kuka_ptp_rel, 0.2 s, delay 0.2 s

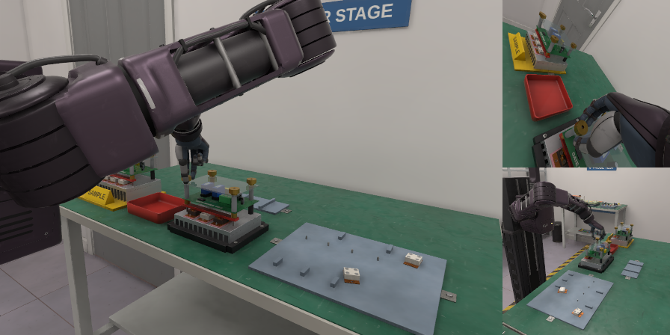R joints 115 24 -112 122 66 -54 77, 441 44 125, 0 0 -100, 85 53 0, 25, tips 12 21 104, 20 58 105, 5 58 105, -8 34 53, -18 33 48. Torso joints 565. Base. Camera -59 -476 324, 80 55 -24, 57 -82 2

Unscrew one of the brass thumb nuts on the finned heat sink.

PTP_REL {A1 6.55, A2 -10.76, A3 -5.54, A4 -6.82, A5 14.52, A6 -3.59, A7 19.06}
GRIP(24.8)
SET_ring({ring_x -1.0, ring_y 0.1, ring_z 1.0})
SET_little({little_x 0.8, little_y 0.1, little_z 1.7})
